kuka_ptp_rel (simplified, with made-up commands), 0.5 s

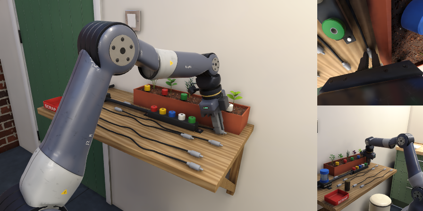R joints 13 36 61 -14 70 -99, 604 -175 869, 17 -27 -95, 98 1 17, 12. Torso joints 284. Base. Camera -72 -377 1210, 77 52 -37, 57 -82 4

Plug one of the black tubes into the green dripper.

PTP_REL {A1 0.88, A2 -1.92, A3 -3.28, A4 4.21, A5 4.66, A6 -0.73}
GRIP(0.0)
